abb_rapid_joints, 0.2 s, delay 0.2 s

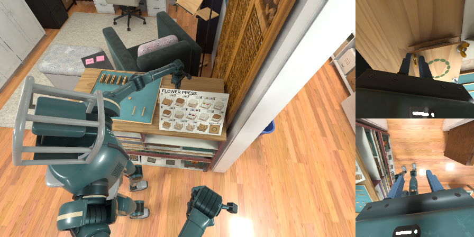R joints 133 51 -112 103 -62 96 49, 421 -245 1243, 0 0 -100, -1 -100 0, 58. L joints 47 53 -27 44 55 -90 115, 475 601 932, 0 0 -100, -68 -73 0, 22. Torso joints 495. Base. Camera 330 -289 1952, 9 51 -85, 99 -15 1
T_ROB_R: MoveAbsJ [132.8,50.5,-112.1,102.7,-61.9,96.0,49.1], vmax, fine, tool0;
T_ROB_R: g_MoveTo 57.9;
T_ROB_L: MoveAbsJ [47.4,53.3,-27.0,44.3,55.1,-89.6,114.5], vmax, fine, tool0;
T_ROB_L: g_MoveTo 22.1;
Set_torso [495.4];
Set_base [0.0,0.0,0.0];

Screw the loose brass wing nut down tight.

T_ROB_R: MoveAbsJ [132.8,50.6,-112.2,102.8,-62.0,95.9,49.1], vmax, fine, tool0;
T_ROB_L: MoveAbsJ [49.4,55.1,-34.1,43.9,60.4,-87.7,64.5], vmax, fine, tool0;
T_ROB_L: g_MoveTo 10.5;
Set_base [-0.2,-0.1,0.0];
